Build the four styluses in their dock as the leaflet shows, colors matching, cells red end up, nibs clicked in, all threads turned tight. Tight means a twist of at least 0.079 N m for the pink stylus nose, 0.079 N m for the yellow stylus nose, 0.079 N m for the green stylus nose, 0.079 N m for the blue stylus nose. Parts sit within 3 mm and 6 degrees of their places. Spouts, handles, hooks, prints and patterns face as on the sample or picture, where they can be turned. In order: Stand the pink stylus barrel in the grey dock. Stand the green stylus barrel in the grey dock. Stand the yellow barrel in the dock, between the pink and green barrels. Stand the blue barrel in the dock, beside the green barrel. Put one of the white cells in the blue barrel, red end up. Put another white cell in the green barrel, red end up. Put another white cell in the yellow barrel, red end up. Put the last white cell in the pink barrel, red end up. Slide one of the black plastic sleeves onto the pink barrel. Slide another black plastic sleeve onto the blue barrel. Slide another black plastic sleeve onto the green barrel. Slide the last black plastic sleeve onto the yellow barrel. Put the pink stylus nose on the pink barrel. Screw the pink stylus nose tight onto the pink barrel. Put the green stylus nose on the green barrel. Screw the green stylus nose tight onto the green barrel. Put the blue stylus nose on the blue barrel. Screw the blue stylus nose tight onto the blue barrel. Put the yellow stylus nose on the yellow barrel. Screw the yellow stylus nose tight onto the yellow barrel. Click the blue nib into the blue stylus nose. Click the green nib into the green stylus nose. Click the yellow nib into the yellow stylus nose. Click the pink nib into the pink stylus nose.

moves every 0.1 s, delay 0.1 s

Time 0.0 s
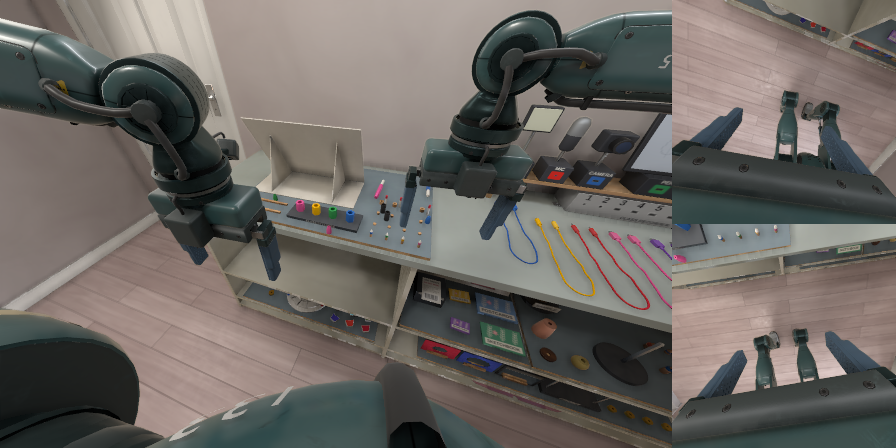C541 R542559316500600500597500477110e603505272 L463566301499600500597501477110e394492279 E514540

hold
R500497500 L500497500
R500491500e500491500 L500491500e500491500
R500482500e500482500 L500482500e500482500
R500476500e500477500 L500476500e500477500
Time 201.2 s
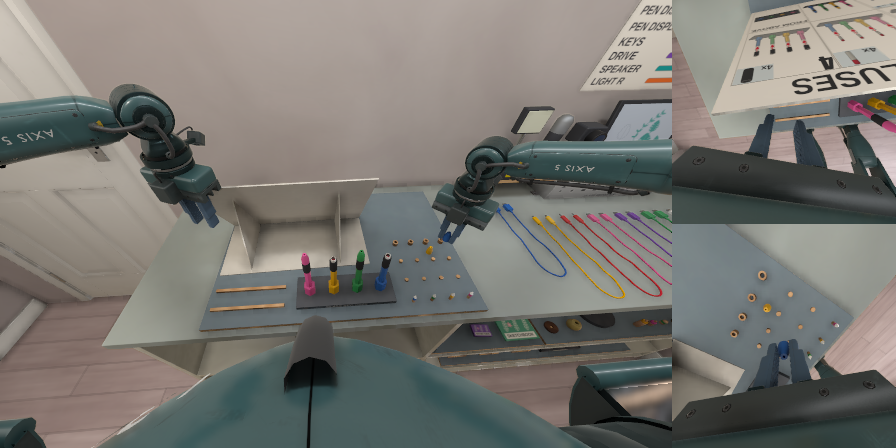C546 R566605340501600500578499437015e616527288 L432584331499600500596501472028e382524275 E496546

R458483482499485500500
R458485482499484500500
R457488482500484501500
R458490482500484501500e478489516
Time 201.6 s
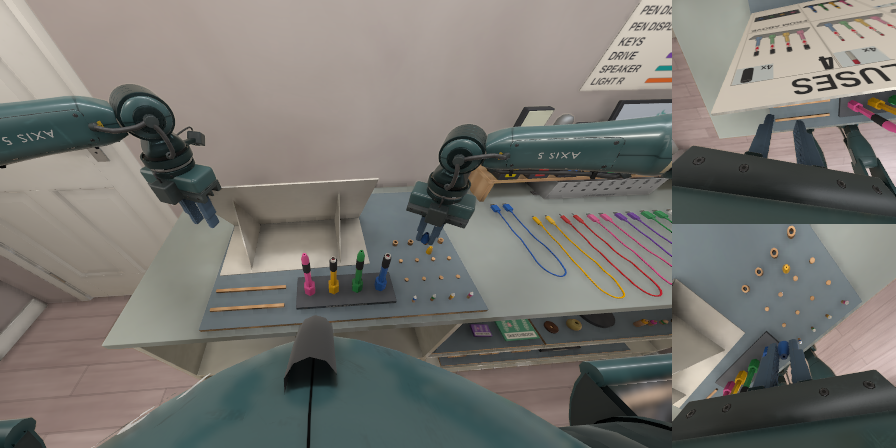C546 R548597332501600500590499457015e610523294 L432584331499600500596501472028e382524275 E496546

R463493483500486500500
R469497487500488500500
R479501491499492501500
R486504494499495501500
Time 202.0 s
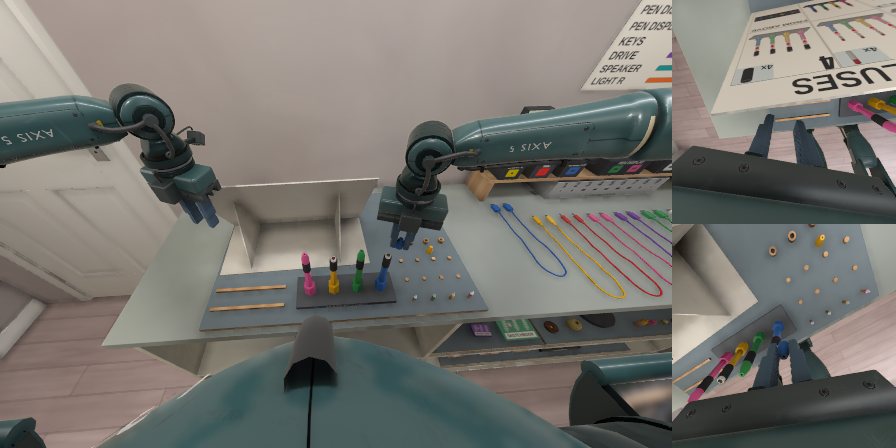C546 R532594325501600501597499477015e600519300 L432583331499600500596501472028e382524275 E496546

R494504497500498500500
R498502499
hold
hold
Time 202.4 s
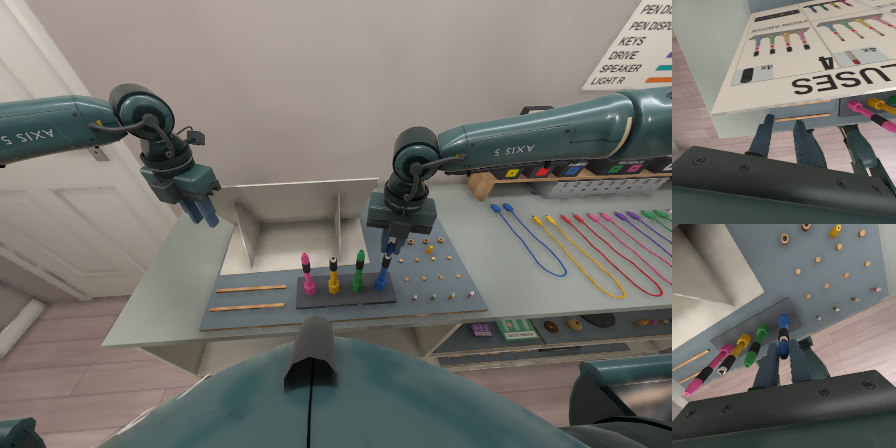C546 R528595323500600500598500481015e597519302 L432583331499600500596501472028e382524275 E496546

R500504501
R500507501
R500507500
R500506500
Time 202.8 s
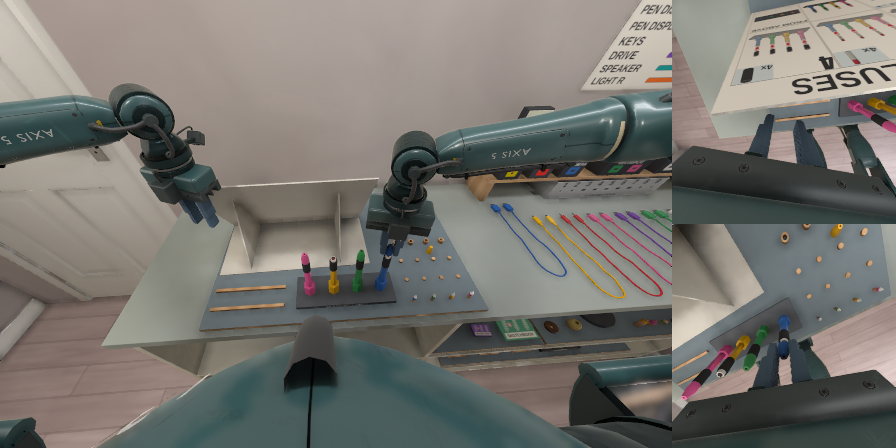C546 R528597323501600500598499481015e597520303 L432583331499600500596501472028e382524275 E496546

R500505500
R500504500
R500503500
R500503500
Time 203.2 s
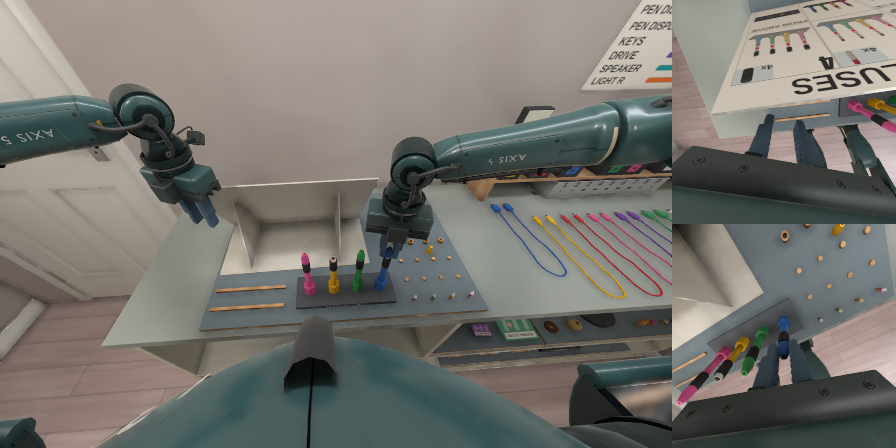C546 R528599323500600500598500481015e597521303 L432583331499600500596501472028e382524275 E496546

hold
hold
R500502500500522500508
R501502500500544500500e498497500
R501502500500553500500
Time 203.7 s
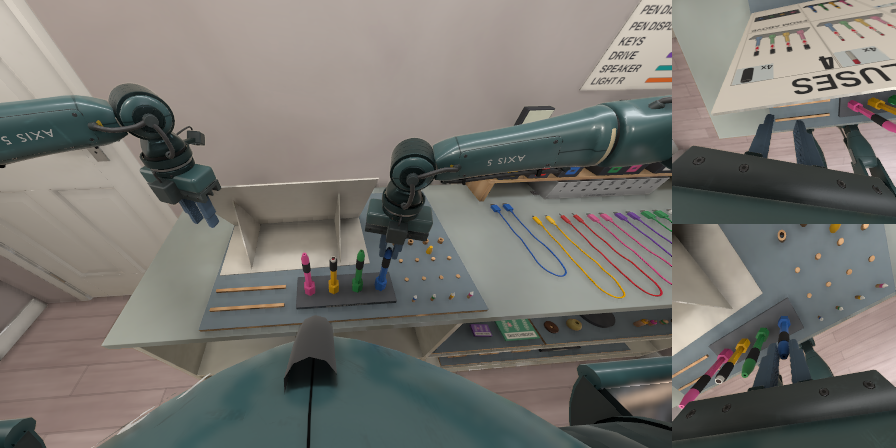C546 R528599323501600500595500469016e597521303 L432583331499600500596501472028e382524275 E496546

R500501500500554500500
R500501500500554500500e498496500
R500501500500554500500
R500501500500555500500
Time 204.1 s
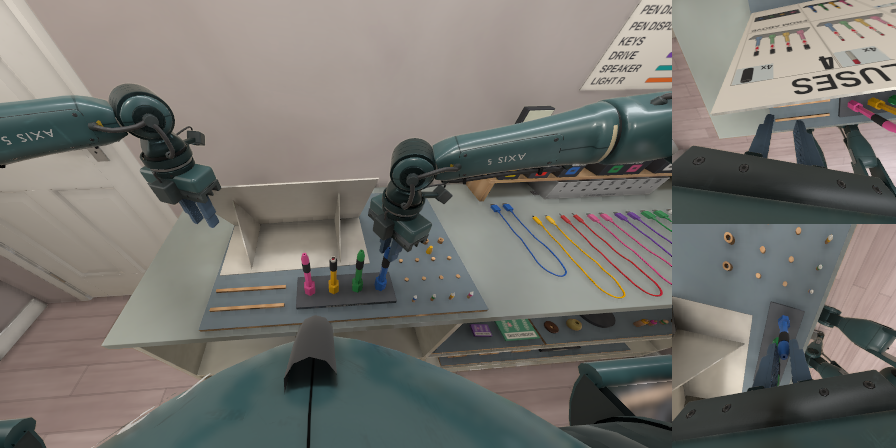C546 R528599323500600500537500407016e596519303 L432583331499600500596501472028e382524275 E496546

R501501500500554500500e497496500
R501501500500553500500
R500501500500554500500
R500501500500553500500
